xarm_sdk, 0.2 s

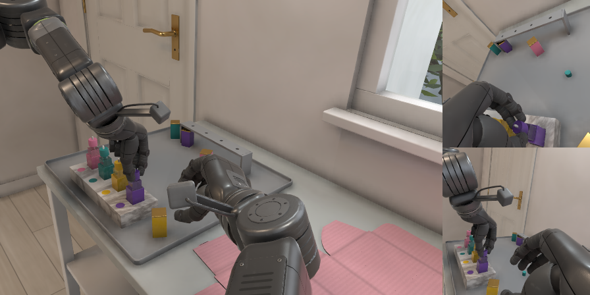R 431 -185 158, -9 71 -70, 66 57 50, 36, tips 15 21 124, 21 72 125, 4 72 125, -12 73 122, -28 75 109. L 458 14 99, 0 0 -100, -79 -61 0, 11, tips 15 -35 123, 24 -61 125, 6 -60 125, -10 -40 59, -22 -41 53. Base. Camera 149 -551 472, 62 65 -44, 74 -68 5
right.set_servo_cartesian([430.7, -185.3, 158.2, 144.6, -31.0, 150.9])
right.set_gripper_position(323)
right.move_thumb(15.0, 20.9, 124.5)
right.move_index(21.0, 72.4, 125.4)
right.move_middle(4.1, 72.3, 125.4)
right.move_ring(-12.4, 73.0, 121.7)
right.move_little(-27.6, 74.8, 109.4)
left.set_servo_cartesian([458.3, 14.5, 99.2, 179.9, 0.3, -52.3])
left.set_gripper_position(95)
left.move_thumb(14.8, -34.8, 123.3)
left.move_index(23.6, -61.2, 125.0)
left.move_middle(6.0, -60.0, 124.7)
left.move_ring(-9.7, -40.2, 58.6)
left.move_little(-21.5, -40.7, 53.1)
base.move(0.0, 0.0, 0.0)

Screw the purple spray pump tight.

right.set_servo_cartesian([430.6, -184.9, 158.4, 144.6, -31.0, 150.9])
right.set_gripper_position(324)
right.move_thumb(15.1, 20.5, 124.5)
right.move_index(20.9, 71.9, 125.7)
right.move_ring(-12.5, 72.9, 121.8)
right.move_little(-27.5, 75.1, 109.4)
left.set_servo_cartesian([458.3, 15.1, 99.1, 179.9, 0.1, -77.0])
left.set_gripper_position(0)
left.move_thumb(16.7, -50.7, 117.9)
left.move_index(21.7, -52.1, 121.9)
left.move_middle(5.8, -51.4, 120.6)
left.move_ring(-9.7, -41.0, 57.2)
left.move_little(-21.4, -41.3, 51.7)
